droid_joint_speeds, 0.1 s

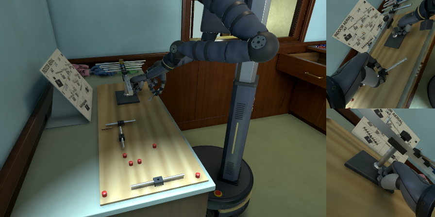R joints 16 -3 -55 67 -12 -23 28, 474 166 791, 26 24 -93, 71 60 36, 0, tips 34 68 99, 20 42 63, 5 40 64, -10 37 58, -22 37 54. L joints -57 30 15 141 12 -51 28, 245 323 913, 0 1 -100, -99 -12 0, 8, tips 15 -30 124, 15 -62 125, 7 -44 63, -10 -41 57, -22 -41 51. Torso joints 826. Base. Camera -166 1140 1298, 37 -80 -46, -91 -42 -1

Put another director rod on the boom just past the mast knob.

[0.00, 0.00, 0.00, 0.01, -0.01, 0.00, 0.00, 1.00, 0.000, 0.000, 0.000, 0.000, 0.000, 0.000, 0.000, 0.000, 0.000, 0.000, 0.000, 0.000, 0.000, 0.000, 0.000, 0.36, 0.69, -0.08, 0.09, 0.54, -0.18, -0.22, 1.00, 0.000, 0.000, 0.000, 0.000, 0.000, 0.000, 0.000, 0.000, 0.000, 0.003, -0.016, -0.011, 0.000, 0.000, 0.000, 0.000, 0.000, 0.000, 0.00]
